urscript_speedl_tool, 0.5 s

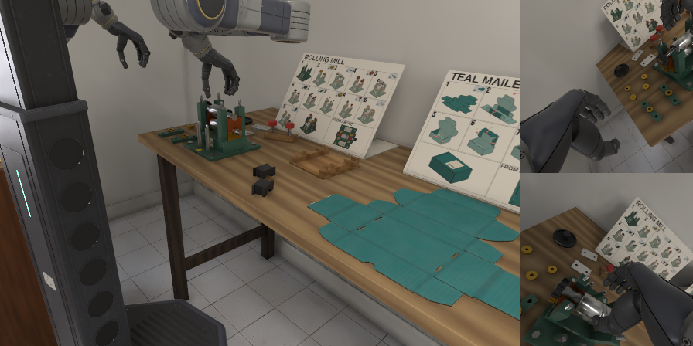R -128 232 1128, 0 100 1, 77 -1 64, 55, tips 15 12 124, 21 81 125, 4 82 126, -13 81 122, -27 84 109. L -423 168 1273, 0 100 0, -83 0 -56, 44, tips 15 -17 124, 21 -76 126, 4 -76 125, -13 -77 122, -28 -79 109. Base. Camera 411, 0 41 91, 100 0 0

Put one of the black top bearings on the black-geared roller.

speedl(in_tool([-0.068, -0.021, -0.052, 0.01, 0.00, -0.40]), a=5) # right
rq_move(129) # right
set_thumb([0.000, 0.004, -0.001]) # right
set_index([0.000, -0.006, 0.000]) # right
set_middle([0.000, -0.005, 0.000]) # right
set_ring([0.000, -0.004, 0.000]) # right
set_little([0.000, -0.004, 0.000]) # right
speedl(in_tool([-0.001, 0.000, 0.000, 0.00, 0.00, 0.00]), a=5) # left
rq_move(138) # left
set_thumb([0.000, 0.000, 0.000]) # left
set_index([0.000, 0.000, 0.000]) # left
set_middle([0.000, 0.000, 0.000]) # left
set_ring([0.000, 0.000, 0.000]) # left
set_little([0.000, 0.000, 0.000]) # left
set_base([0.000, 0.000, 0.000])
